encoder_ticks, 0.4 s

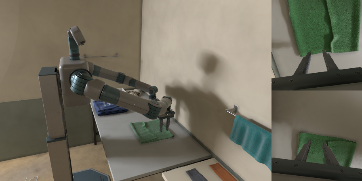R joints 68 22 -86 70 -108 79 -41, 693 -146 78, 0 0 -100, -100 -1 0, 46. L joints 66 17 -84 68 69 -81 -39, 692 99 77, 0 0 -100, -100 0 0, 46. Torso joints 834. Base. Camera 23 -1231 900, 33 87 -36, 94 -35 2
2818,2302,1067,2846,818,2943,1577,46,2803,2245,1096,2818,2836,1129,1605,46,834,0,0,2048

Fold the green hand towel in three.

2818,2296,1068,2831,820,2941,1567,46,2803,2239,1097,2802,2838,1131,1595,46,834,35,0,2048
